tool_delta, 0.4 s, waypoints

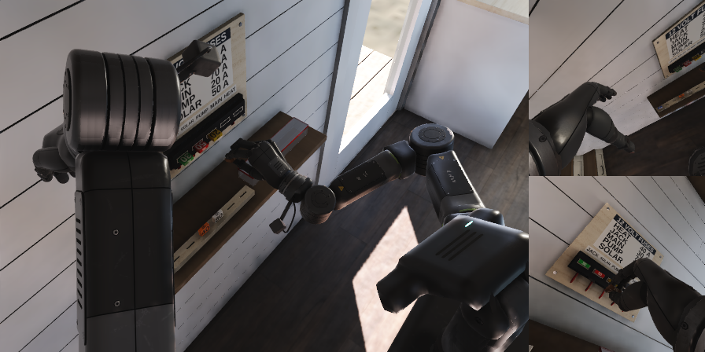R -60 743 662, -71 42 56, -33 -91 26, 2, tips 16 39 123, 25 56 126, 6 56 125, -10 43 56, -22 42 51. L -173 401 309, 0 100 0, 79 0 -61, 96, tips 15 12 123, 21 -106 124, 4 -106 125, -13 -107 122, -28 -104 102. Base. Camera 906, 1 77 63, 100 -1 0

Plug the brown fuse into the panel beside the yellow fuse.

R448523514462500500498t505541474i492472485m499479487r500499500l500500500 L499500500500500500500 B500501500
